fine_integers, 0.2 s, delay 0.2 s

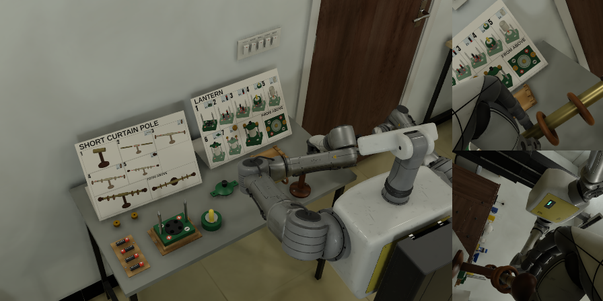R 559 -334 126, 37 93 -9, -87 38 33, 46, tips 13 20 134, 25 82 135, 7 82 136, -11 44 71. L 550 -173 134, 0 0 -100, -100 -9 0, 4, tips 16 -35 134, 17 -63 136, 7 -49 68, -11 -47 60. Base. Camera -489 763 1441, 65 -34 -68, -45 -89 1
55896,-33436,12550,-7445,16285,11361,4597,1349,1953,13393,2525,8164,13526,724,8176,13576,-1072,4371,7110,54997,-17284,13431,23224,-21146,60,443,1609,-3545,13386,1744,-6349,13556,670,-4868,6802,-1066,-4698,6003,0,0,0

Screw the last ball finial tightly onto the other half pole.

55895,-33408,12592,-7450,16310,11361,3657,1410,2325,13395,2525,7751,13526,724,7576,13476,-1070,4363,7097,55021,-17117,13462,23227,-21160,43,0,2105,-6824,11947,2317,-3178,12016,665,-4866,6788,-1064,-4632,6033,-1,4,3
